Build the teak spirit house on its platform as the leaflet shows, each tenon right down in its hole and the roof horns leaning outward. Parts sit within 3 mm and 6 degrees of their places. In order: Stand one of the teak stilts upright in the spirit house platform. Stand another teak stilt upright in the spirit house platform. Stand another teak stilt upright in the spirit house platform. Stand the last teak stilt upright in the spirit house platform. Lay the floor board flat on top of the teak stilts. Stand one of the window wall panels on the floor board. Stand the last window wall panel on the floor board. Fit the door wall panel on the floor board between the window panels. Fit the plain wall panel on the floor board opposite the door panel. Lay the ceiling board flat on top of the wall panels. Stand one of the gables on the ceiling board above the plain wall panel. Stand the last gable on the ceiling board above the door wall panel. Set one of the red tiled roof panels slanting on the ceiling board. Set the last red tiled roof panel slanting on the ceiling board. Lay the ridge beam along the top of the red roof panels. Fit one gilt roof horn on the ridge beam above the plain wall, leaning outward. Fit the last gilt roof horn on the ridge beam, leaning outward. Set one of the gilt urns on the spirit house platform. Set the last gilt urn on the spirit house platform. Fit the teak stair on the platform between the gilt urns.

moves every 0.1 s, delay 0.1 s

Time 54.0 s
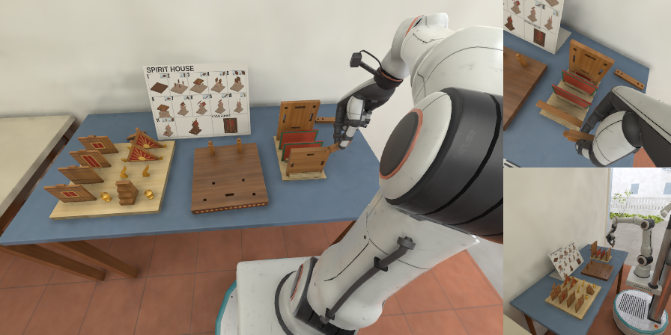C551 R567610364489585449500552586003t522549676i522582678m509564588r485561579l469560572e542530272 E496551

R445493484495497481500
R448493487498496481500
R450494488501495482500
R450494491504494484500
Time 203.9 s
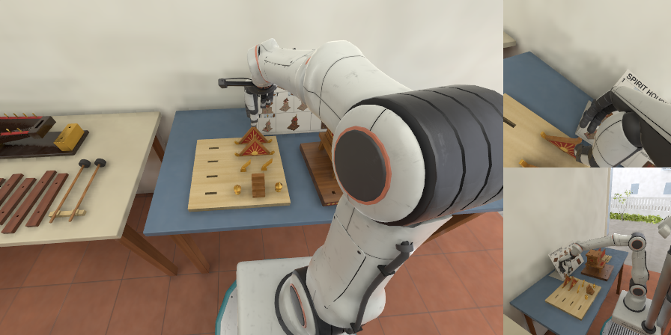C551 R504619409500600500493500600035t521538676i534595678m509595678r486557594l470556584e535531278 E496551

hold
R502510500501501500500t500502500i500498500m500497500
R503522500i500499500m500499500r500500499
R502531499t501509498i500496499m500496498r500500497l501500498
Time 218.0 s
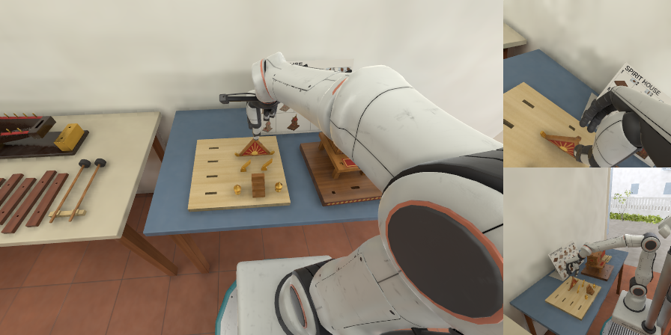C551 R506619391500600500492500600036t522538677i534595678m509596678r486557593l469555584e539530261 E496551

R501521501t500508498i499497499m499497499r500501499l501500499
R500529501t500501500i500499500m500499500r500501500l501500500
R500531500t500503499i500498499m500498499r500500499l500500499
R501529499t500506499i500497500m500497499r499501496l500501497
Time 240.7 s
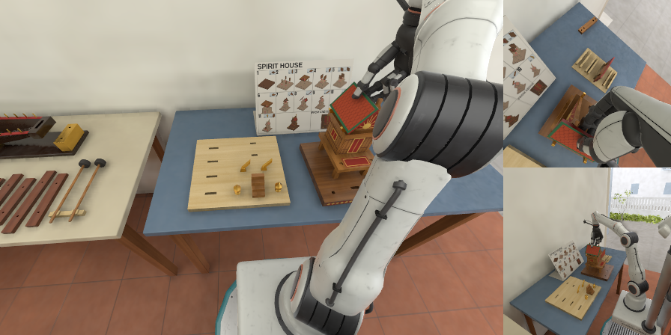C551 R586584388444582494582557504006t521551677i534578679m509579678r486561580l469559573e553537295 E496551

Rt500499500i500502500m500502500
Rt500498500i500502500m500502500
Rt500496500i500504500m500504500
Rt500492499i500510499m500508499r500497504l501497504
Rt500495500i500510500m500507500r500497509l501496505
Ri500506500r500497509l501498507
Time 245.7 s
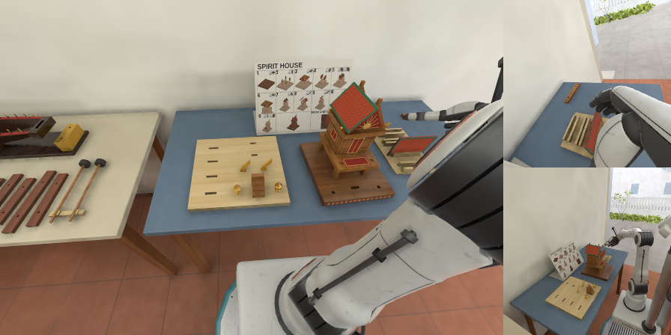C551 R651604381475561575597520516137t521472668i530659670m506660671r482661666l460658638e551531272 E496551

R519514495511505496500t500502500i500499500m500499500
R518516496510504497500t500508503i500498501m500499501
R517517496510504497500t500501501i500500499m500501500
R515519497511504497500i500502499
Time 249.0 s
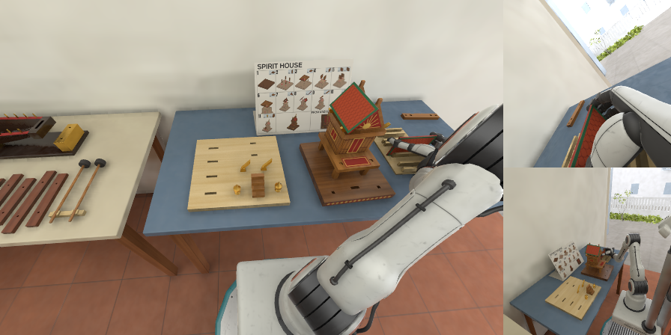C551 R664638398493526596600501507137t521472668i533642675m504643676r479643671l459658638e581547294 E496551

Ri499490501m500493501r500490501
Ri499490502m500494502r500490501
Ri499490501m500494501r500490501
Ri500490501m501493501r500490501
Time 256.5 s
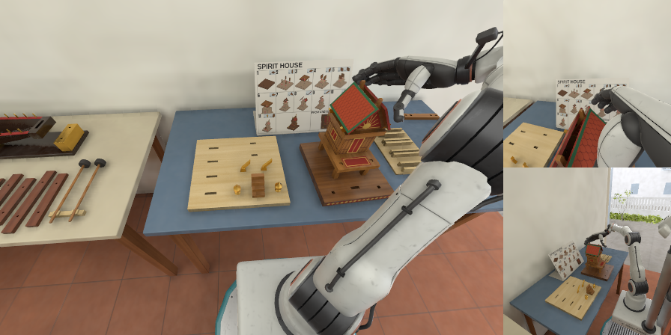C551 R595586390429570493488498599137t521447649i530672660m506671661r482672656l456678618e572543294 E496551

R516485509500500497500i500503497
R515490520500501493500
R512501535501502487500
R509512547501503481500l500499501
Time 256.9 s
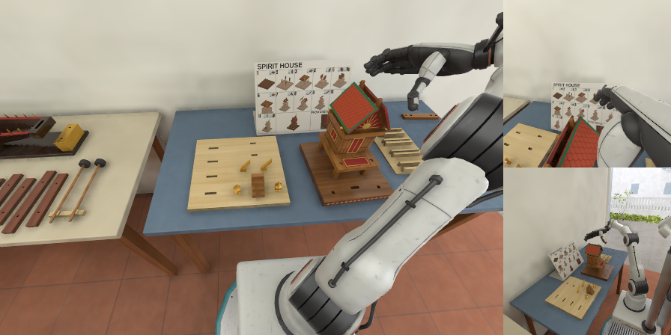C551 R603581396434575493489499599137t521448649i530676656m506677657r482678652l456679616e577548300 E496551

R506517550501504480500t500501501l501498503
R505516547502504482500t500503502l501498503
R504513537503503486500t500504503l501498502
R503509526502502491500t500505503l501497503
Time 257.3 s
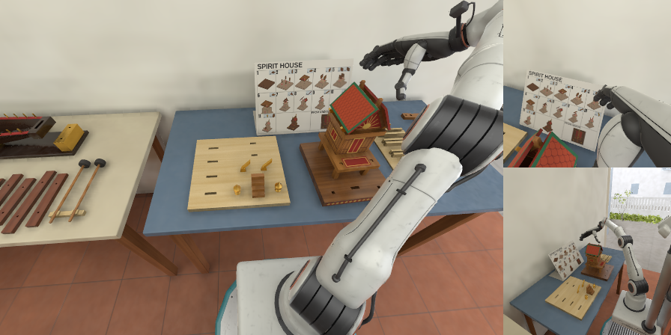C551 R608588417456590495493502600137t521450651i530677656m506678657r482678651l457677619e577555310 E496551

R501504512t500505503l501497504
R500500504502501498500t500504503
hold
R499498499
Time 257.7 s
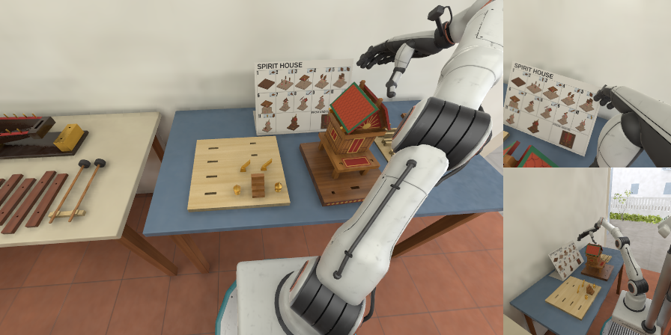C551 R609590422461592497495501600137t521455655i530677656m506678657r482678651l458673624e577556312 E496551

hold
Rt501503503i501497504m500498502r500498501
Rt501510510i502491511m501492508r499473509l501489510
Rt501518516i503482516m502482515r500410498l504445527
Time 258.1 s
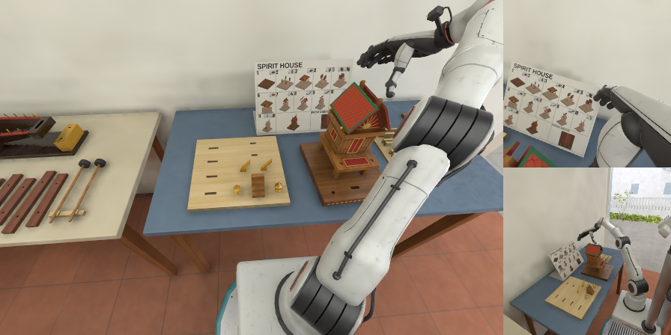C551 R609590422461592498495501600137t521457657i531675658m506676658r482676652l458673624e577555312 E496551

Rt500522515i502474516m503480515r502393463l510398504
Rt503517509i502484509m502487510r505420434l511400455
Rt500511504i501489505m501488507r503469449l506444439
Ri500497502l502487460
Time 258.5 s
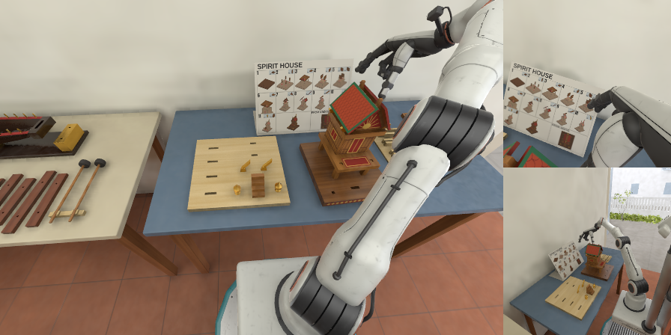C551 R609590422461592498495501600137t523481674i534652676m509656675r485559607l469557611e576555312 E496551

Rr500499494l501500489
Rr500500497l501500497
Rl501500497 B500498500
B500491500
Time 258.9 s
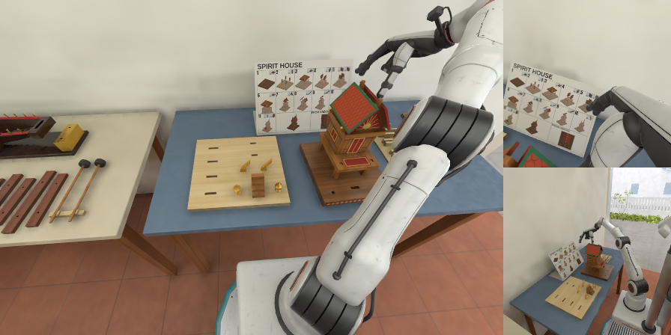C551 R609590422461592498495500600137t522485675i533647677m509649678r486557594l470554587e577555312 E496551

Rl501501498 B500481500
B500470500
Rl500501499 B499461500
B499453500
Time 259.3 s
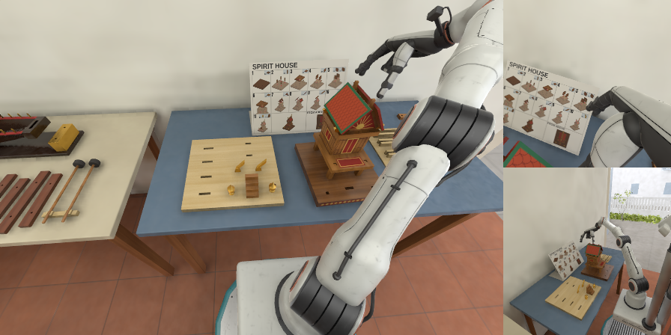C551 R609590422462592498495501600137t522485675i533647677m509649678r486557594l470555585e579555312 E496551

B499447499
B500442499
B499436500
B499433500
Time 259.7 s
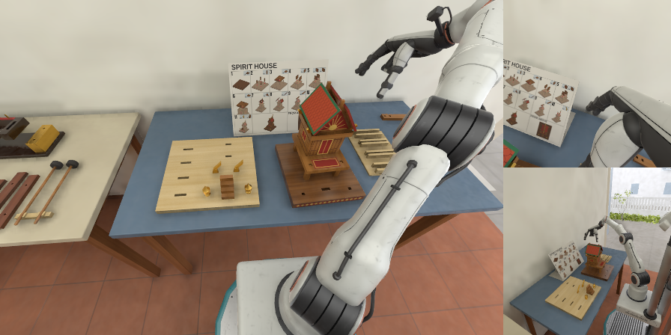C551 R609590422461592498495500600137t522485675i533647677m509649678r486557594l470556585e580555312 E496551

B499431500
B500432499
B499434499
B499437500
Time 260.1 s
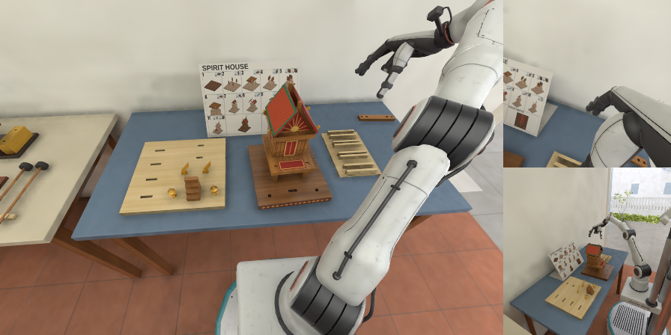C551 R609591422461592498495500600137t522485675i533647677m509649678r486557594l470556585e580556312 E496551

B499441500
B500449500
B500455500
B500463500
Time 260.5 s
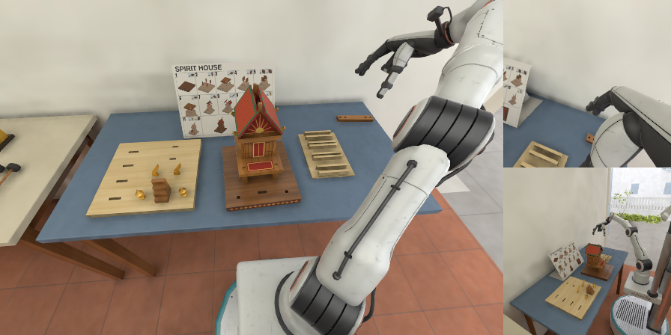C551 R608590422461592498495500600137t522485675i533647677m509649678r486557594l470556585e576555312 E496551

B499473499
B499483499
hold
hold
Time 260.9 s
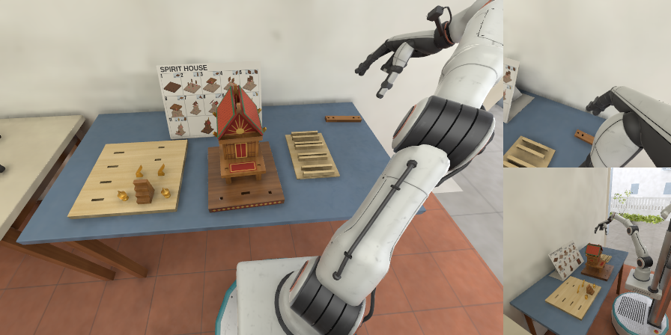C551 R608590422461592498495500600137t522485675i533647677m509649678r486557594l470556585e576555312 E496551

hold
hold
hold
R499499499
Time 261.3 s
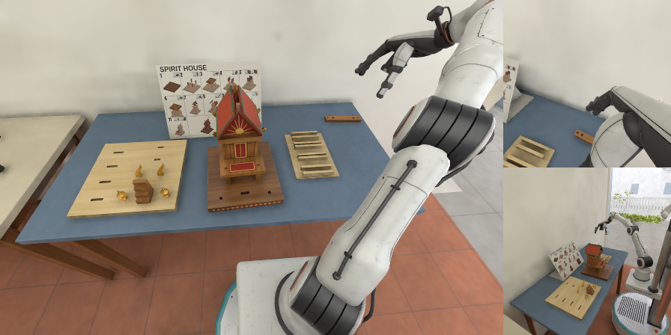C551 R609591422461592498495501600137t522485675i533647677m509649678r486557594l470556585e577556312 E496551

R499501501t500510502i500496501m500496500
R500509506500500498500t500515502i500490501m500491500
R503521513500501496500t499516501i501490500m500489500
R504533521500502493500t499511500i501493499m500489500
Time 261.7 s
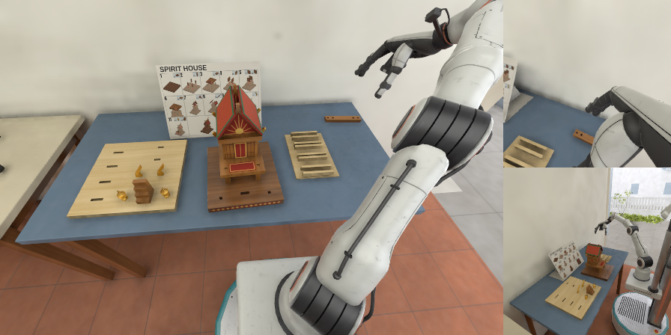C551 R609594424463593498495501600123t522497677i533638680m509642678r486557594l470556585e577557314 E496551

R506541527501502490500t500510500i500493499m500489500
R506546531501502488500t500512500i500490500m500489500
R506549533501503486500t500512500i500489500m500488500
R506550533502503485500t500510500i500489500m500488500
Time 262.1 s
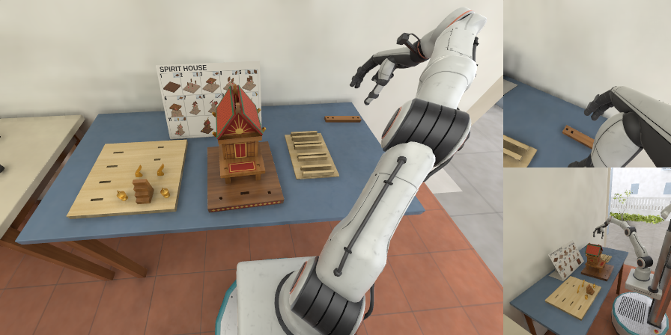C551 R614615438479598498499502600091t521513677i534625678m509626678r486557594l470556585e575563321 E496551

R506550532502503485500t500509500i500489500m500488500
R507547530502503487500t500509500i500489500m500488500
R506542526502502490500t500508500i500488500m500488500
R503531516502501493500t500501500i500499500m500498500l501500499
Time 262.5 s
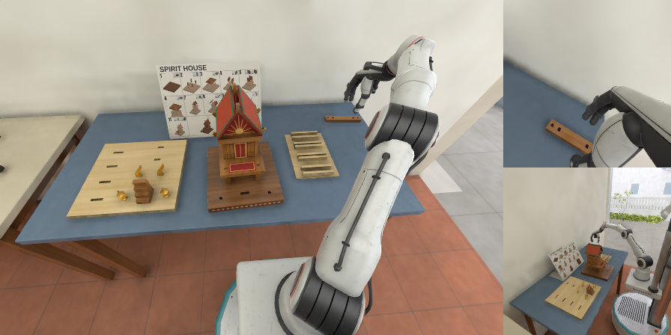C551 R617634450495600498502502600068t521523677i534613678m509612678r486557594l470556585e574571328 E496551

R500522507502501496500t500497500i500499500m500499500
R500509502t500501500i500497500m500498500
Rt500507499i500493499m500494499r500501498l500500499
R500498499501500499500t500501500i500498500m500499500r500500499
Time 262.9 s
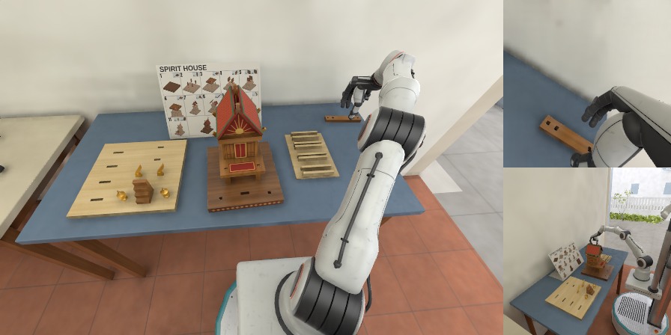C551 R618642453499600500503500600060t521526677i534607678m509607678r486557593l470556584e573571329 E496551

Rt500501500i500499500m501500500r500500501l500500501
Rr500500501
R498501499t500503500i500497500m500497500
R495507499500499500500t500504499r500500499l501500499
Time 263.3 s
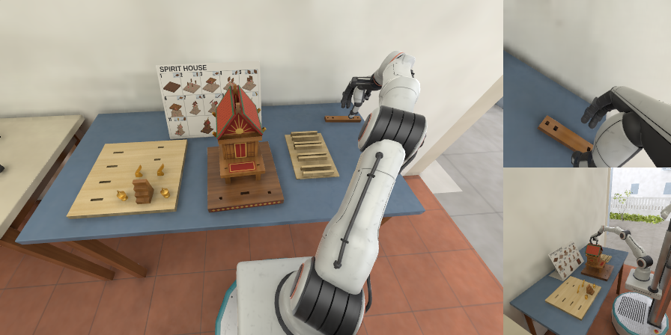C551 R618643453500600500503500600057t521527677i534605678m509606678r486557594l470556585e573571329 E496551

R493514500t500501500i500499500m500499500r501500500l501500500
R495520500500499500500t500501500m500499500r500500501
R497522499r500500501
R498519498
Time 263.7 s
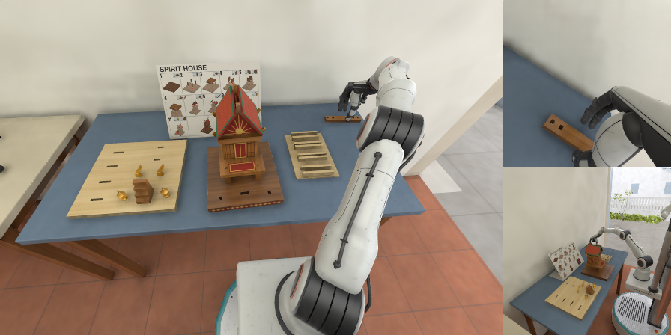C551 R616651453500600500501500600054t521529677i534604678m509604678r486557594l470556585e573572330 E496551

R499512499i500499500
hold
R500503499
hold
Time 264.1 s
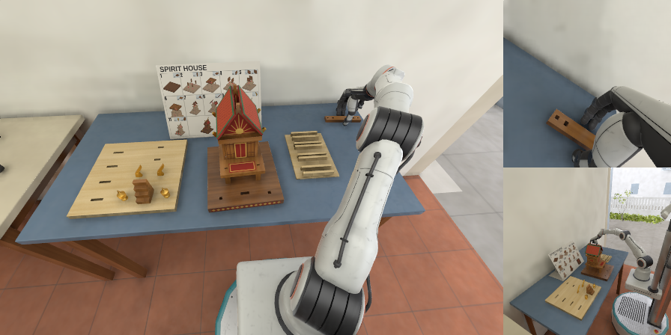C551 R616653454500600500502500600053t521529677i534603678m509603678r486557594l470556585e573572330 E496551

Rm500501500
Rt500504500i500496500m500496500
Rt500505500i500495500m500495500
Ri500494500
Rt500505500i500494500m500495500
Rt500505500i500494500m500495500
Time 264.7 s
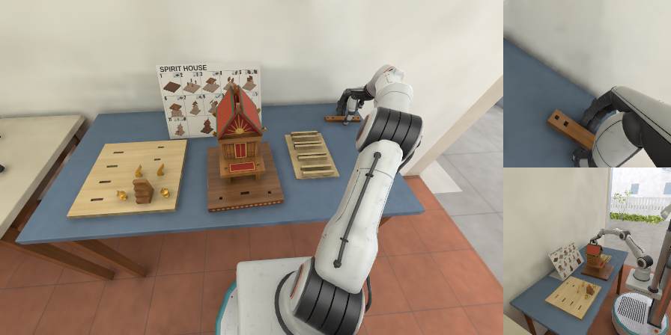C551 R616653454500600500502500600046t522531677i534599678m509598678r486557594l470556585e573572330 E496551

Rt500505500i500494500m500495500
Rt500506500i500493500m500495500
Rt500506499i500494499m500495500
Rt500507499i500493499m500495500
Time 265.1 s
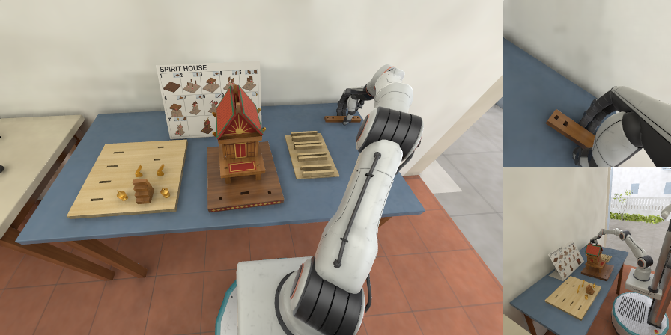C551 R616653454500600500502500600036t522535677i534593679m509592678r486557594l470556585e573572330 E496551

R499503498i500494500m500495500
Rt500505500m500495500
Rt500502500i499500500m500499500
Rt500508498i499498498m500498498r500500498l500500498
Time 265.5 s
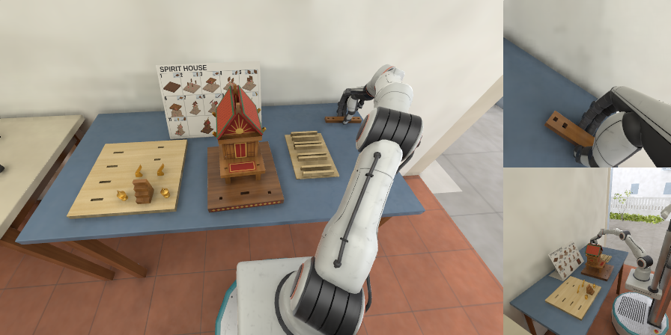C551 R616653454500600500502500600029t521537677i534588678m509587678r486557594l470556585e573572330 E496551

Rt501513497i499495498m500495497r500500496l500500496
Rt501516496i499493498m499493497r500500496l501500496
Rr500500496l501501496
Ri499493498r500500496l501501496
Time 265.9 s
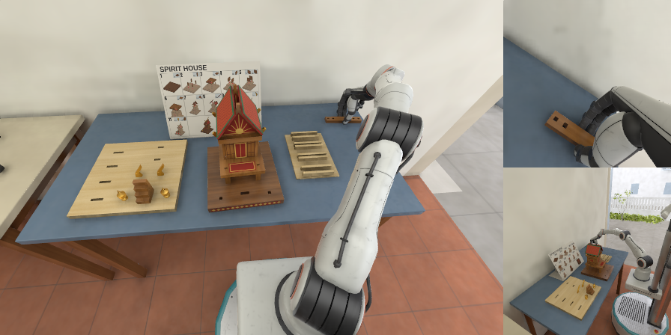C551 R616654453500600500502500600027t521538676i534587678m508587677r486557589l470556580e573572330 E496551

Rr500500496
Rr500501496l500501497
R500501499r500501496l500501497
R500496499
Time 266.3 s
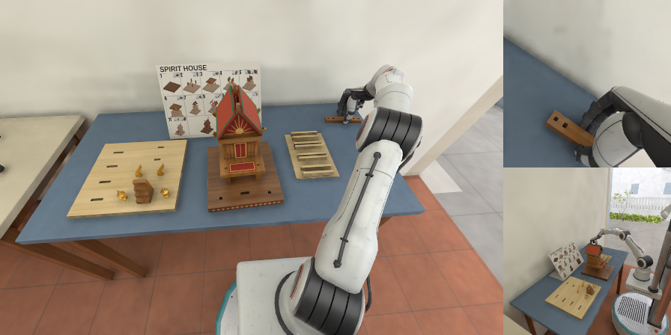C551 R616654453500600500502500600027t521538676i534587678m508587677r486557584l470557576e573572330 E496551

R499489499r499501496l500501497
R499480499
R499476499
R500479499r500502499l500501499
